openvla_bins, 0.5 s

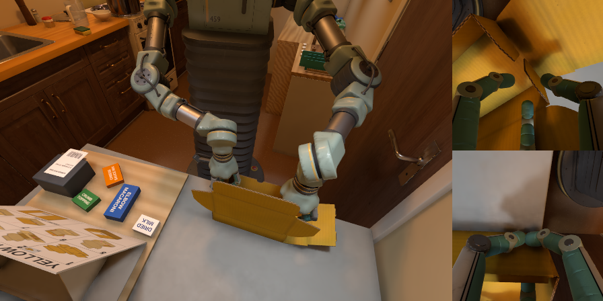R -7 123 746, 2 71 71, 72 -50 48, 6, tips 0 -11 143, 6 1 141, -14 9 145. L 180 186 608, -3 69 72, 90 33 -28, 40, tips 0 28 147, 24 -14 147, -25 -14 147. Base. Camera 649, 3 -69 -72

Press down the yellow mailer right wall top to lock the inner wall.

128 128 128 128 128 128 0 128 126 130 131 130 130 126 130 129 80 105 132 127 154 184 86 128 131 128 131 126 128 125 127 128 128 128 128
